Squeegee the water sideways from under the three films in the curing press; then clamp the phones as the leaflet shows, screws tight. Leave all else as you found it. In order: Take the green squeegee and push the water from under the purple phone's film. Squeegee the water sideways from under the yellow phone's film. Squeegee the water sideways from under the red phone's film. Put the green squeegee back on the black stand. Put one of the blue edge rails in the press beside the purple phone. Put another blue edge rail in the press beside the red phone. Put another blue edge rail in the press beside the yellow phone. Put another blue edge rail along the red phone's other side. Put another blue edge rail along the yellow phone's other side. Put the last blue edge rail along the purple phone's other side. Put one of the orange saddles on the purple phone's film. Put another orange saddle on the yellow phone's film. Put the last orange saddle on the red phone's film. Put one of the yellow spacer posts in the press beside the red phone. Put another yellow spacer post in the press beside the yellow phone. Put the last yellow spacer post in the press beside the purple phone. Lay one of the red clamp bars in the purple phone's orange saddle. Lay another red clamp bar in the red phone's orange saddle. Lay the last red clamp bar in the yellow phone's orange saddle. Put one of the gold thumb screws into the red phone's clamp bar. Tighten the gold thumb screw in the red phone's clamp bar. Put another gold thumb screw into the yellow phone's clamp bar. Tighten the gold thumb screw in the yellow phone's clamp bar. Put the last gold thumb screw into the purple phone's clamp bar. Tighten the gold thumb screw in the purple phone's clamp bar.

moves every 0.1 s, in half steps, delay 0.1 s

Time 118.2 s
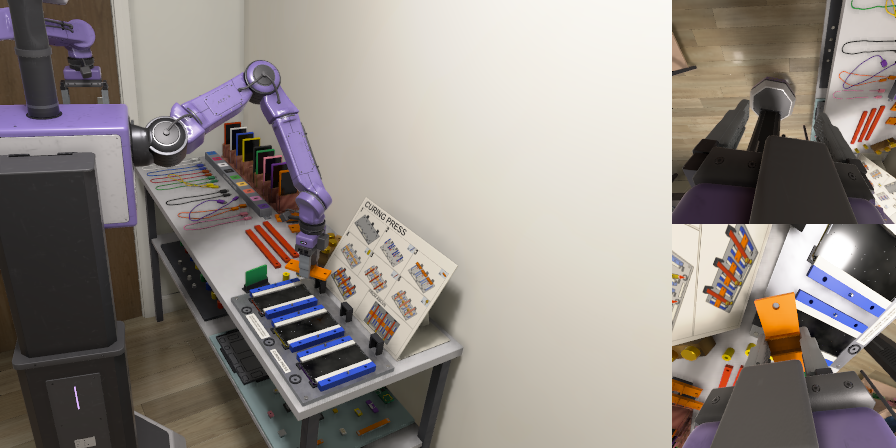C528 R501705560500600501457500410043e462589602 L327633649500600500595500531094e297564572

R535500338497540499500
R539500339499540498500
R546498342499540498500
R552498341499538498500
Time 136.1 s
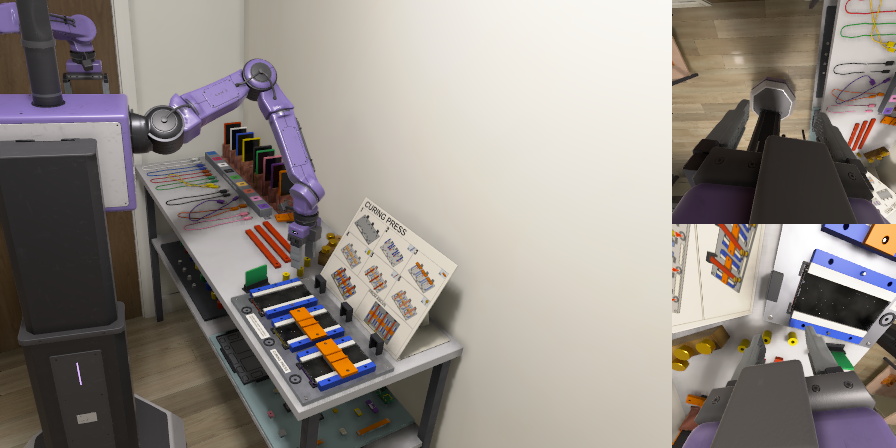C528 R494706586500600500452500412058e452588626 L321633668500600500595500531094e291564591

R477498667500458500500
R477500667500456500500e429492550
R475500668503456501500e432500547
R475500668503456501500
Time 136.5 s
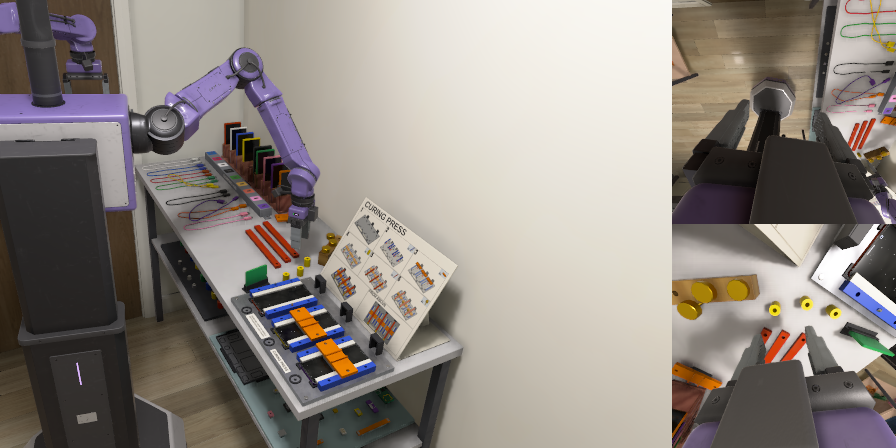C528 R491706609500600500471500404058e443585631 L321633668500600500595500531094e291564591

R475500668501458502500
R477500667500458500500
R477500667500458500500e445526538
R475500668500456500500e453536536
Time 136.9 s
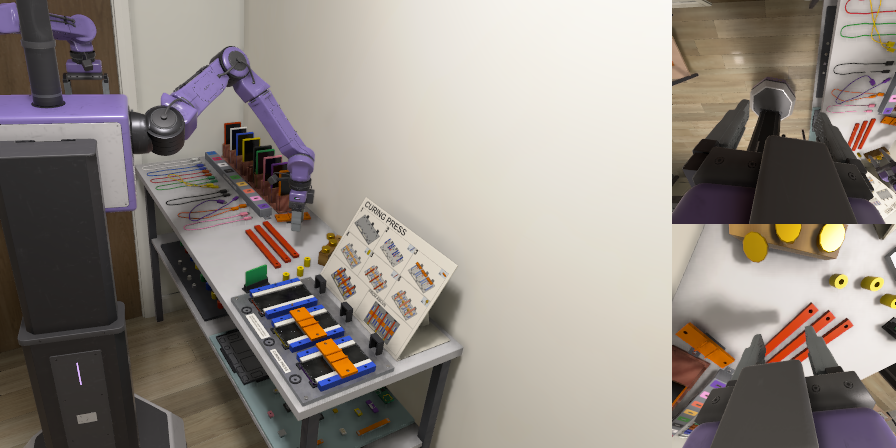C528 R488706639500600500497500400058e431588640 L321633668500600500595500531094e291564591

R477500667502456499500e458542534
R478506660502454499500e471548527
R479510648502456499500e480552523
R482520618500468500500e493554517
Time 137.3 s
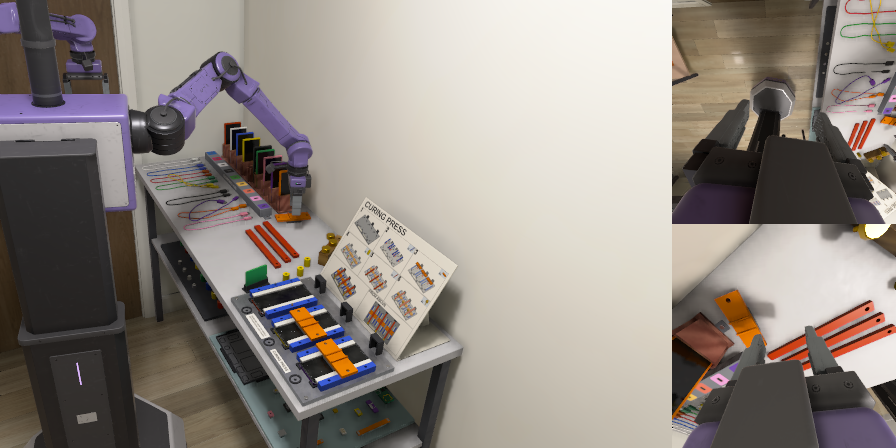C528 R484706665500600500521500402058e426596645 L321633668500600500595500531094e291564591

R487526584e500552513
R493524546501492502500
R497514521
hold
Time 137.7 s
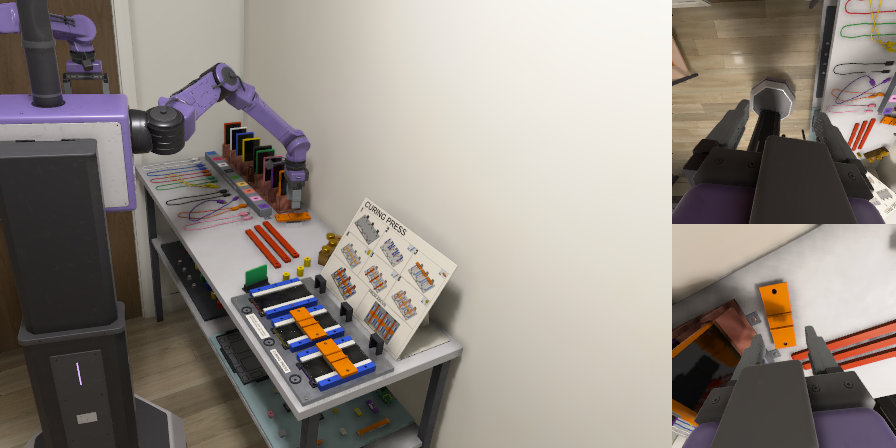C528 R482710678500600499532499405058e426602646 L321633668500600500595500531094e291564591

R501500502502500499500
R500500500
hold
hold
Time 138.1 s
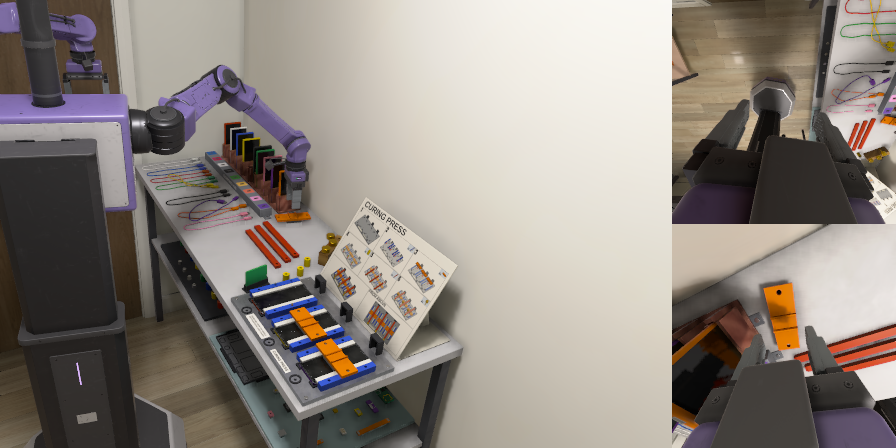C528 R482710679500600500533500405058e426602646 L321633668500600500595500531094e291564591

R502518499500502500500
R502538499500504500500
R504558498
R504566498
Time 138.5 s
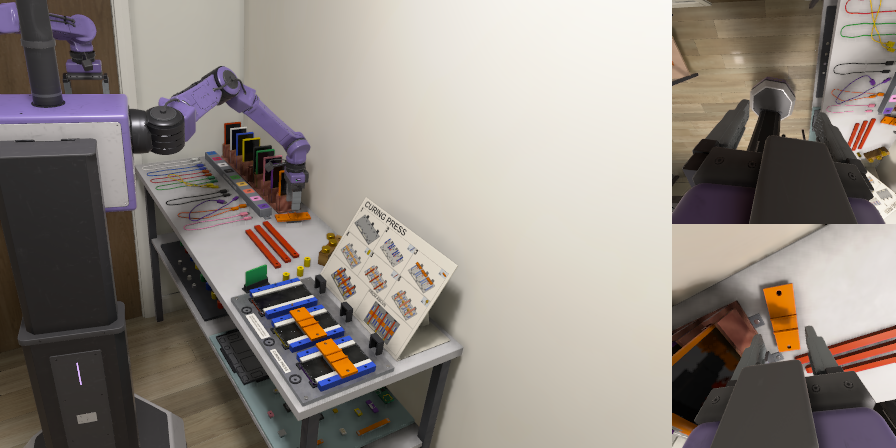C528 R482714678500600500531500405058e427606647 L321633668500600500595500531094e291564591

R504564498
R502554499
R500536500
hold
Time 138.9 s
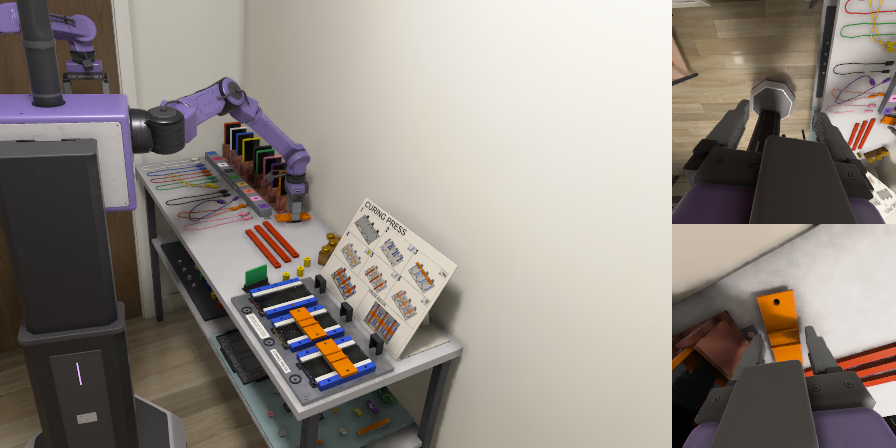C528 R483724678500600500531500405058e429613646 L321633668500600500595500531094e291564591

hold
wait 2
R500498500500500500460
R499498498500500500460
R499498498500500500460
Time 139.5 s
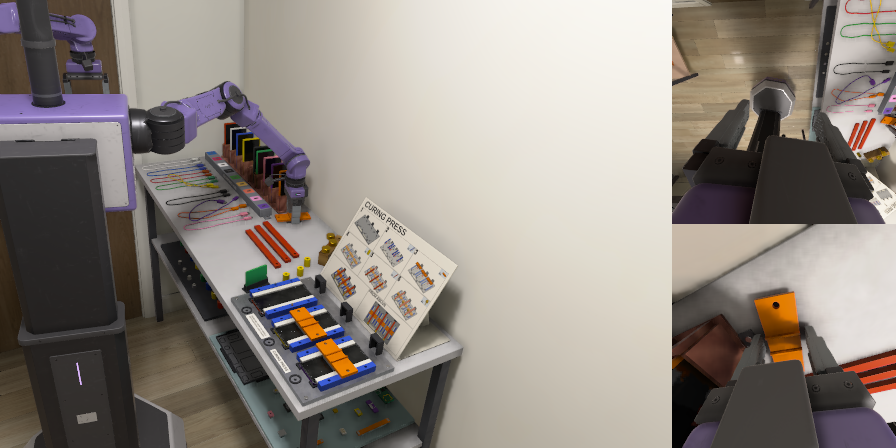C528 R483725678500600500531500405058e430614646 L321633668500600500595500531094e291564591

hold
R500500500
hold
R500500500500500500460
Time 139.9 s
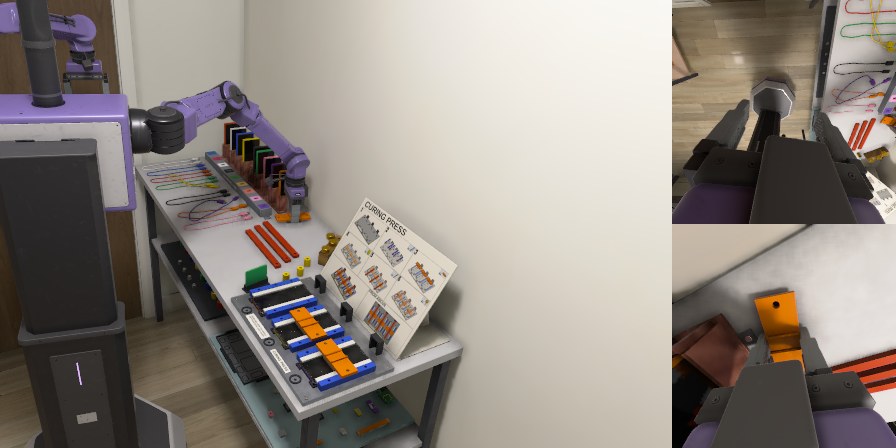C528 R483725678500600500531500405043e430614646 L321633668500600500595500531094e291564591

R500500500500500500490
R500500500500500500490
R500500500500500500490
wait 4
R500476500
R499448498e482462504
R499416494e479434502
R499398480500502500500e474416497
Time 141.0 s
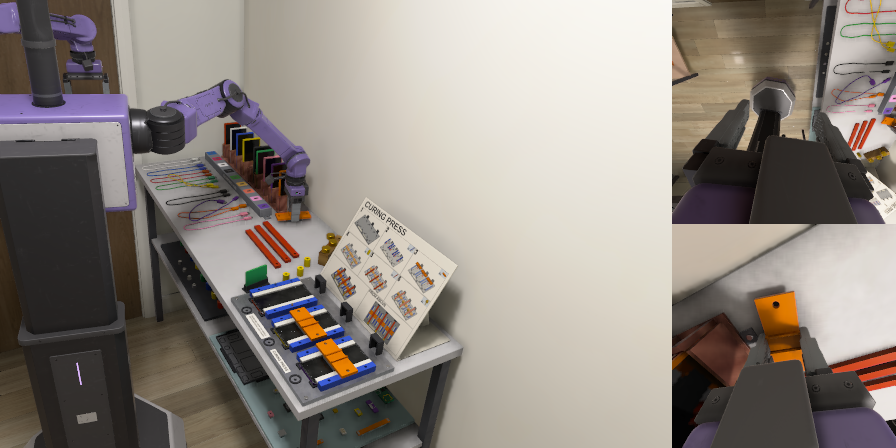C528 R483721678500600500531500405043e428609647 L321633668500600500595500531094e291564591

R499406447500514500500
R502424408498530501500
R501454370498542501500
R503478345498550501500e507434477
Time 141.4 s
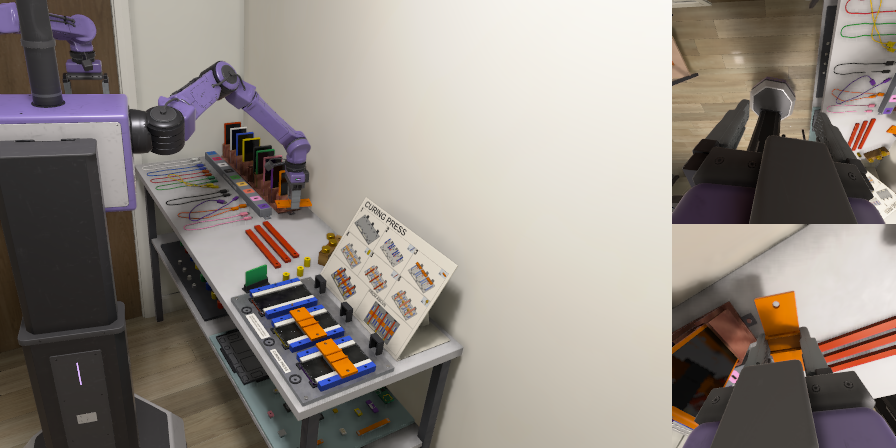C528 R483707670500600501522501403043e425594644 L321633668500600500595500531094e291564591

R501492333498552501500e516446474
R500498326498554501500e528456471
R500500326498554501500e539460466
R499500325498554501500e547468464
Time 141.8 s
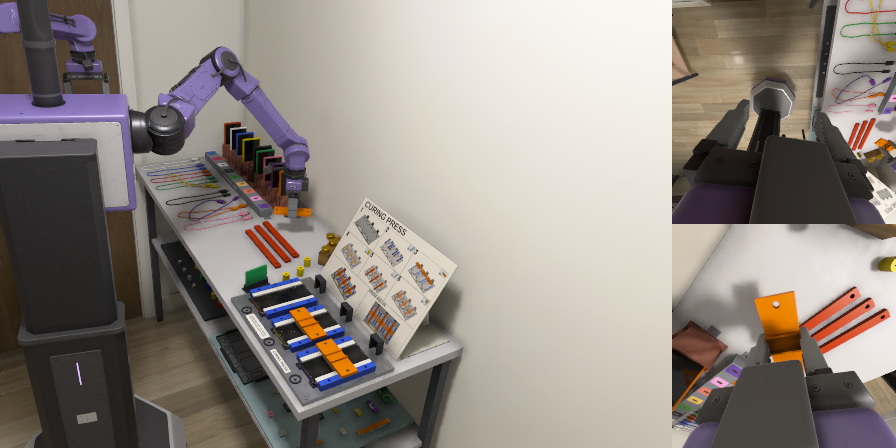C528 R483705644500600501494501400043e429586640 L321633668500600500595500531094e291564591

R499500325498554501500e556474459
R501500324500554500500e561480457
R502500326499554498500
R500500326499554498500
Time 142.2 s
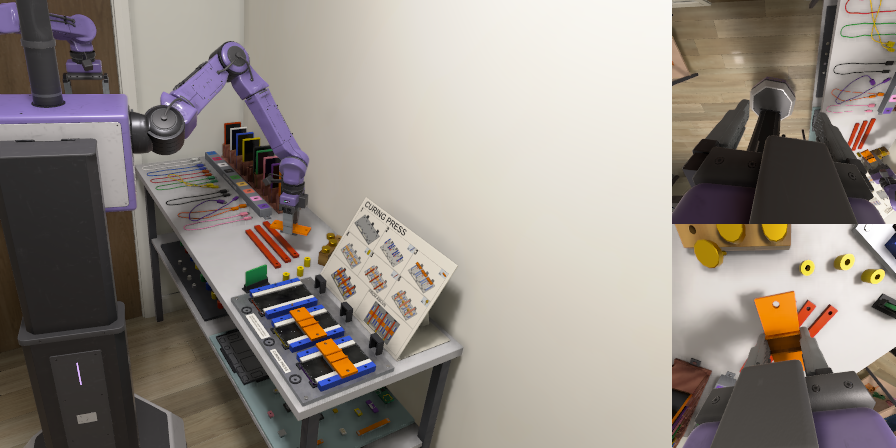C528 R484705617500600501465501406043e439582633 L321633668500600500595500531094e291564591

R500500326498554501500
R500500326498554501500
R500500326498554501500e572530452
R501502328498552501500
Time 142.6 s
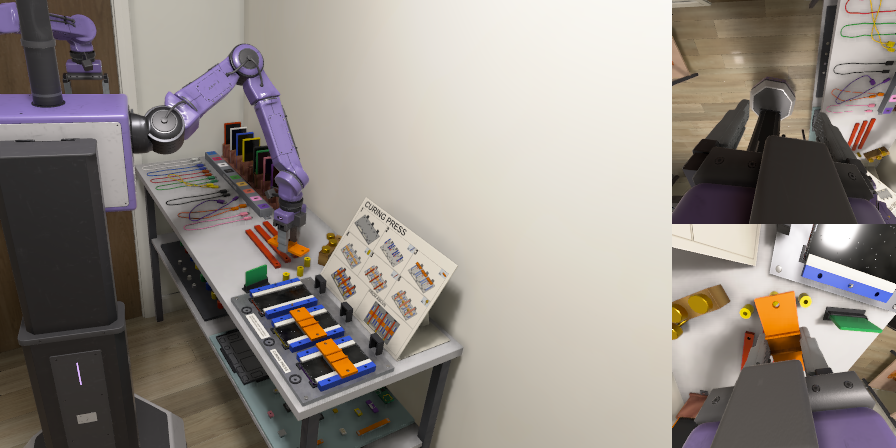C528 R484705590500600501439500420043e450584625 L321633668500600500595500531094e291564591

R499508334500554500500
R499516347499552498500
R500530380499538498500
R500538418497522499500
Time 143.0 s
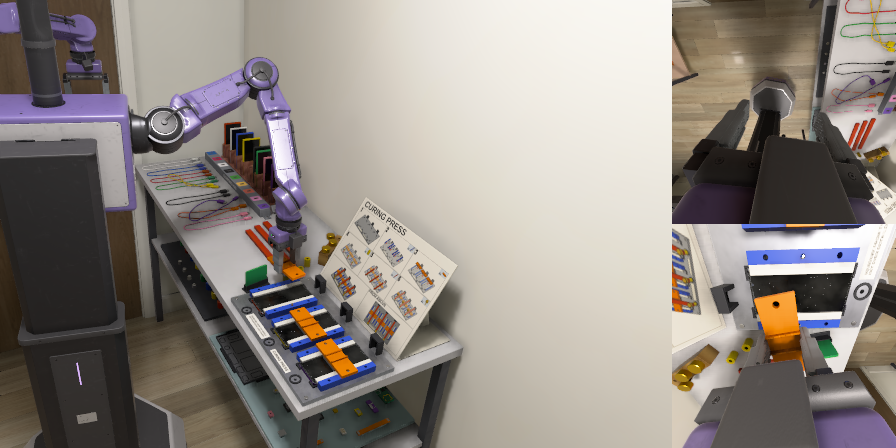C528 R484707564500600501419500441043e462592616 L321633668500600500595500531094e291564591

R500532455
hold
hold
hold
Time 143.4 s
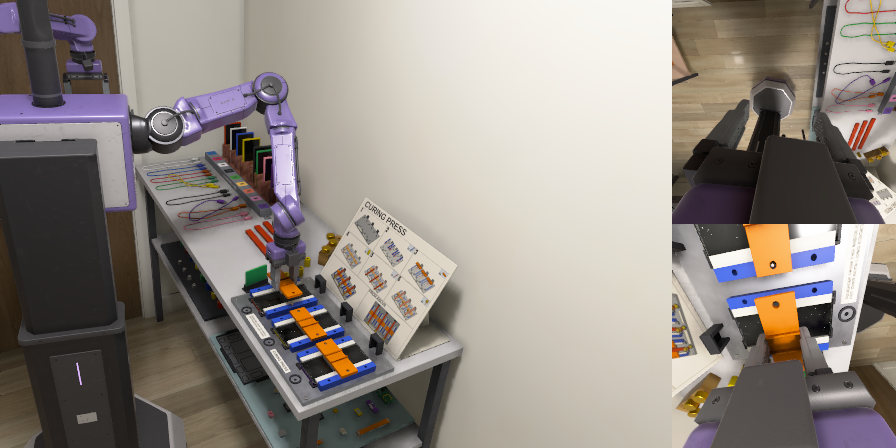C528 R484712556500600500416500446043e465597613 L321633668500600500595500531094e291564591

hold
hold
R501516502502504499500
R499532503502506499500
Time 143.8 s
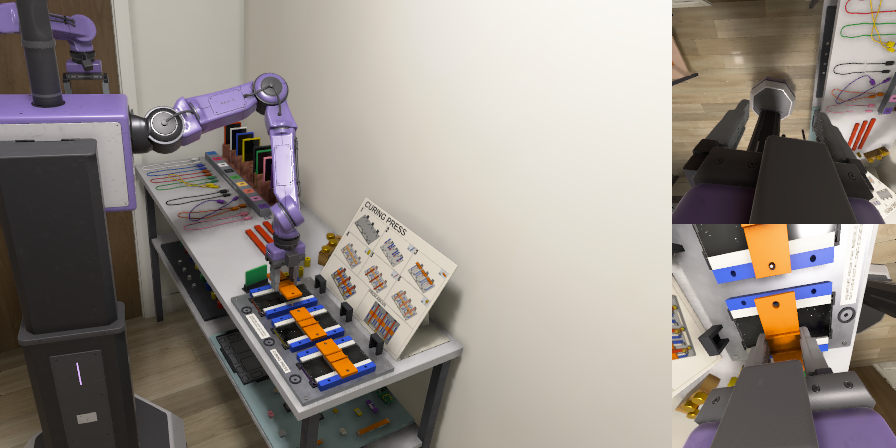C528 R484712556500600500416500446043e465597612 L321633668500600500595500531094e291564591

R499538503
R500534500
R500526500
R500522500
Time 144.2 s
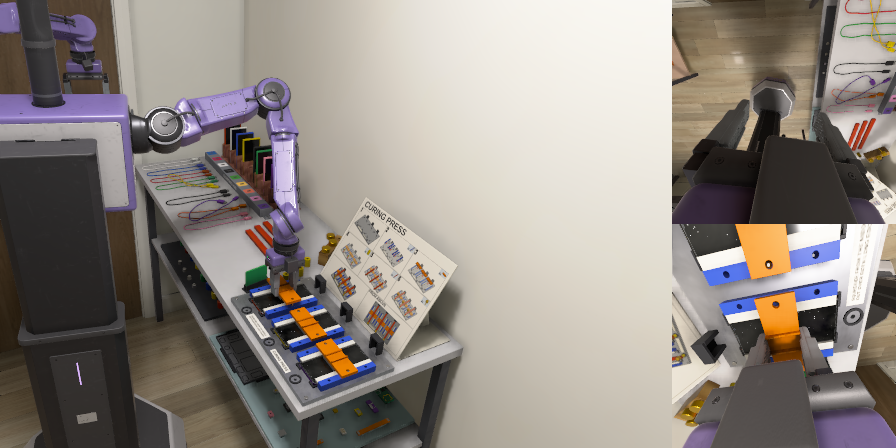C528 R484717557500600500414500449043e467600610 L321633668500600500595500531094e291564591

R498516501
hold
hold
hold
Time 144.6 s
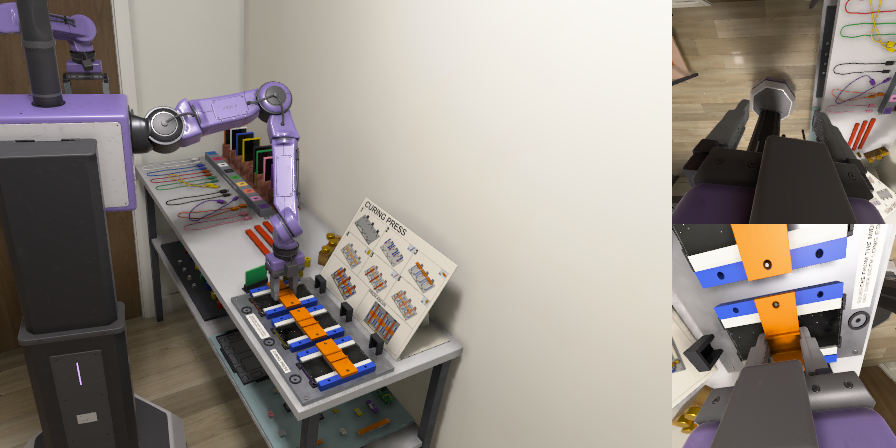C528 R484720557501600500414501448043e468601610 L321633668500600500595500531094e291564591

R500500500
hold
hold
hold
R500500500500500500510
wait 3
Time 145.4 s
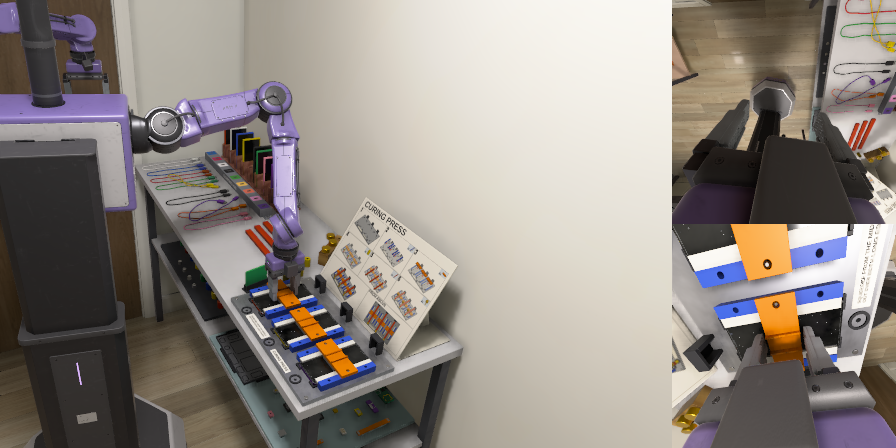C528 R484720557500600500414501449053e468601610 L321633668500600500595500531094e291564591

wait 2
R499476498
R499454503
R500430518
R499424543500500500481
R500438582
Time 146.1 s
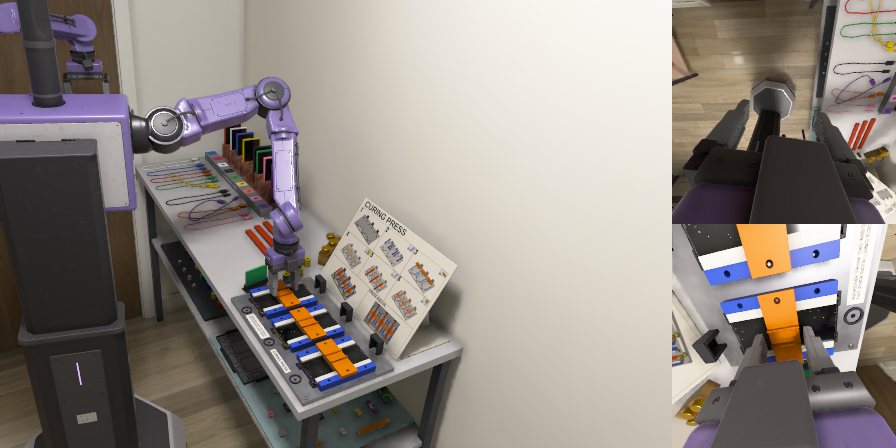C528 R484713558501600500414501449053e464595614 L321633668500600500595500531094e291564591

R499464616
R500500629
R500528623
R501548589
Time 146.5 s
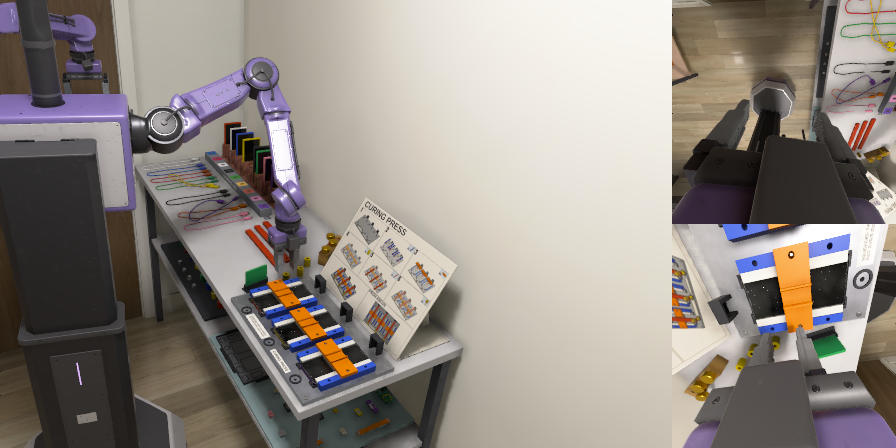C528 R484708575501600500414500449034e456587620 L321633668500600500595500531094e291564591

R499554554
R501542524
hold
hold
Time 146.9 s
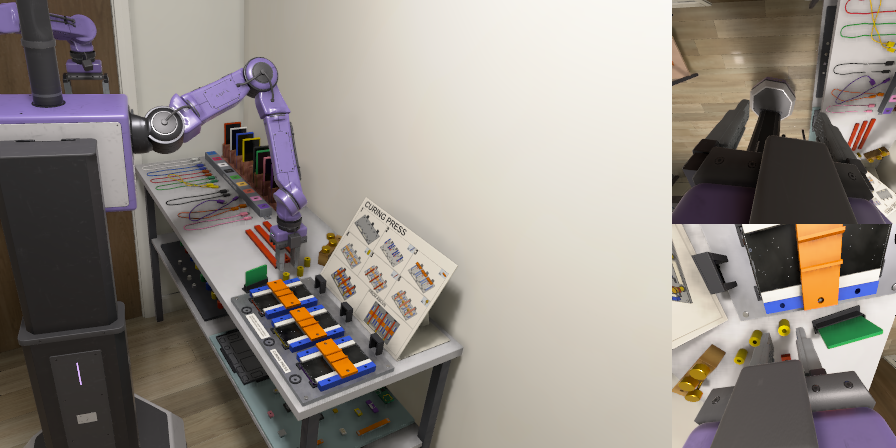C528 R484715584500600500414500449034e457589620 L321633668500600500595500531094e291564591

hold
hold
hold
R499518498
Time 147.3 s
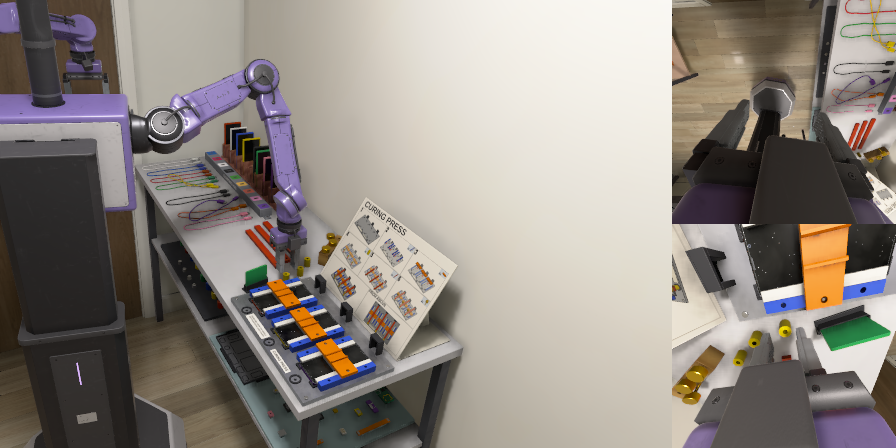C528 R484716584500600500414500449034e457590620 L321633668500600500595500531094e291564591

R496534497
R496548497
R499548498
R499536498
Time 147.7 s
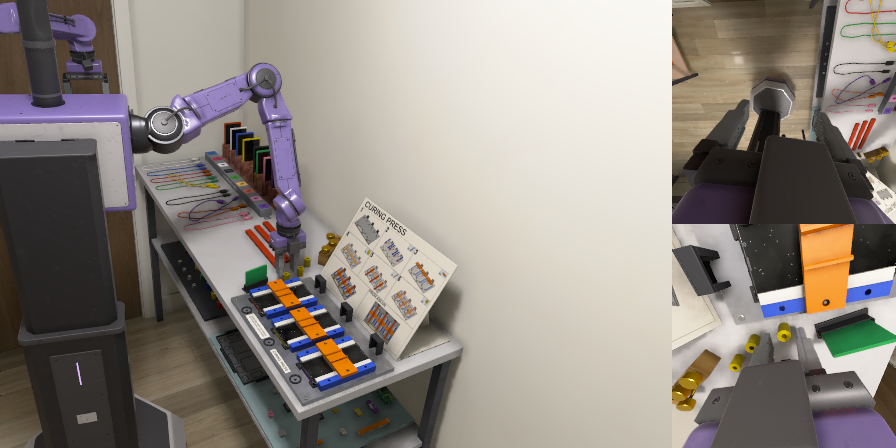C528 R484721584500600500414500449034e461594618 L321633668500600500595500531094e291564591

R500520500
R500506500500500500500
hold
hold
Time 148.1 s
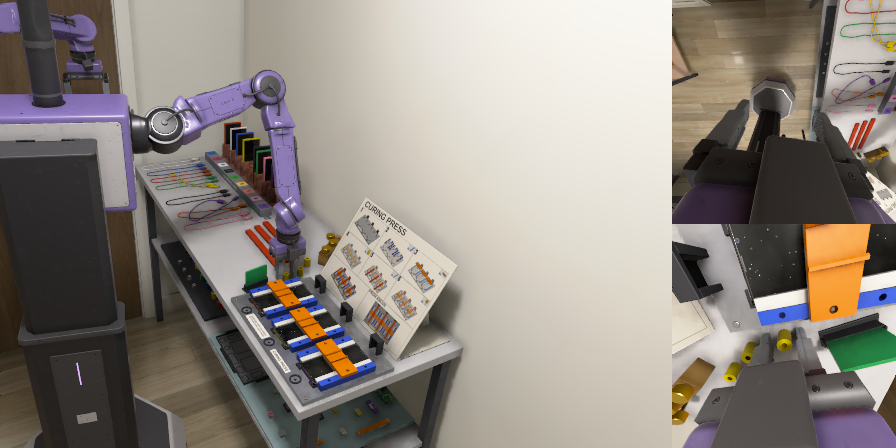C528 R484724584500600500414500449034e462595617 L321633668500600500595500531094e291564591

hold
R500500500500500500466
hold
hold
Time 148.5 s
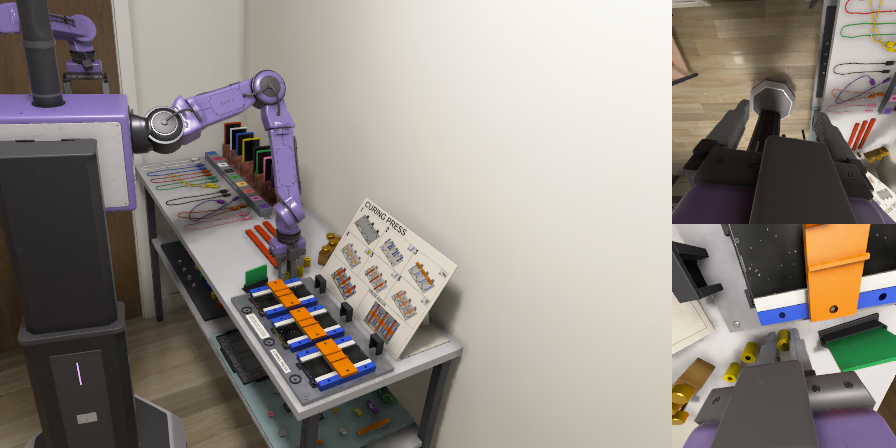C528 R484724584500600500414500449018e462595617 L321633668500600500595500531094e291564591

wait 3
R500476500
R499452498
R497420495
R491404486500496500500
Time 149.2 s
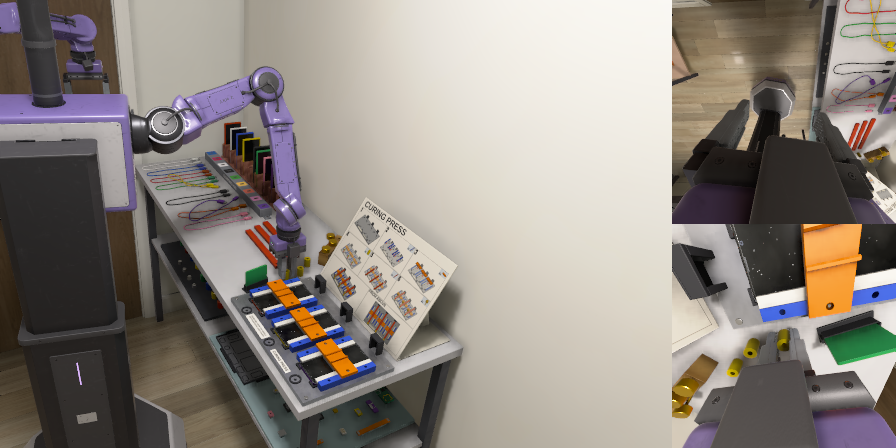C528 R484718584500600500414500449018e459591619 L321633668500600500595500531094e291564591

R475408459500480500500
R458426427501462502500
R441454393501442502500
R429476372501430502500
